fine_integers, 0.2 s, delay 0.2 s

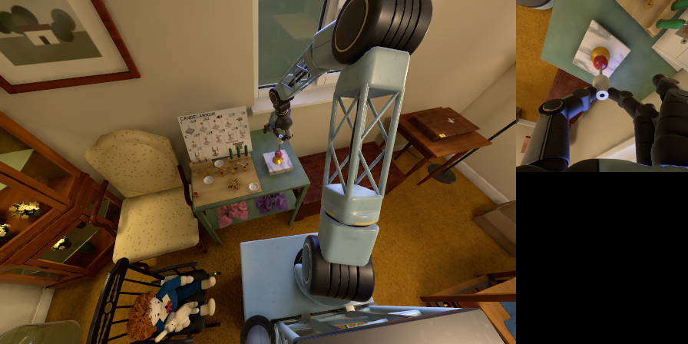R 742 -28 1032, 13 -11 -99, 78 62 3, 15, tips 0 -20 175, 30 94 176, 0 18 178, -30 94 176. Base. Head -7 54. Camera 12 194 1741, 58 -7 -81, -13 -99 0
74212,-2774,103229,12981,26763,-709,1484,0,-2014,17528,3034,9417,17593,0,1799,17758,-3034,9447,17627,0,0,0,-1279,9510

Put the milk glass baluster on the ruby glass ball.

74226,-2774,101901,12981,26761,-705,0,0,-923,17130,3034,9426,17585,0,94,17059,-3034,9399,17666,1,0,1,-1277,9508
